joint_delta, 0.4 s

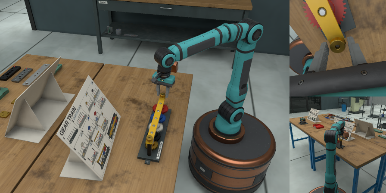R joints -36 -2 100 0 82 142, 524 336 979, 0 0 -100, 96 -27 0, 38. Base. Camera 450 1478 1818, 12 -79 -60, -99 -15 0

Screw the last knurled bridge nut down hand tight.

R499482465502549471500 B500500500
